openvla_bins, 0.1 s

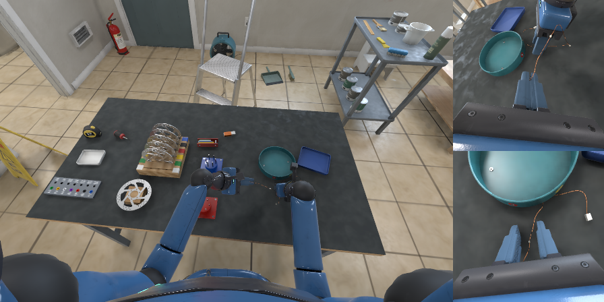R 236 159 867, -3 11 99, 100 -5 4, 30. L 91 121 795, 77 12 63, -3 99 -14, 2. Base. Camera 1611, 0 -59 -81

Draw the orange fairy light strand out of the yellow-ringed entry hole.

128 128 128 128 128 128 81 128 128 128 128 128 128 1 128 128 128
